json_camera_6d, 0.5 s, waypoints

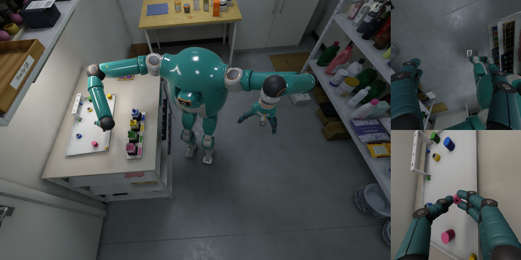R -587 -38 1162, -52 -2 85, 85 12 52, 5, tips 0 -12 146, 12 10 147, -12 9 147. L 268 -21 795, 5 52 85, -95 -25 20, 126, tips 0 75 145, 12 -74 147, -12 -74 147. Base. Camera 1874, -5 -52 -85
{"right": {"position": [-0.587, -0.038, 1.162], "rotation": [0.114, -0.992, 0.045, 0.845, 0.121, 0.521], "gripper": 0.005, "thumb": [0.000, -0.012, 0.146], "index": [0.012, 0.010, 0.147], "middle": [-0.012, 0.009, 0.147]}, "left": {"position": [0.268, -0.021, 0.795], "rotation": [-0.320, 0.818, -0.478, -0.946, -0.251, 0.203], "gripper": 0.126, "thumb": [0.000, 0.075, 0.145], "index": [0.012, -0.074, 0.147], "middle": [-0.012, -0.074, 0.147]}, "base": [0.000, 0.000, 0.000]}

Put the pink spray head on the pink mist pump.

{"right": {"position": [-0.645, -0.055, 1.211], "rotation": [-0.464, -0.696, -0.548, 0.628, -0.695, 0.350], "gripper": 0.000, "thumb": [0.000, -0.005, 0.143], "index": [0.012, 0.006, 0.145], "middle": [-0.012, 0.004, 0.144]}, "left": {"position": [0.269, -0.021, 0.794], "rotation": [-0.321, 0.817, -0.479, -0.946, -0.249, 0.208], "gripper": 0.126, "thumb": [0.000, 0.075, 0.145], "index": [0.012, -0.074, 0.147], "middle": [-0.012, -0.074, 0.147]}, "base": [0.000, 0.000, -0.001]}
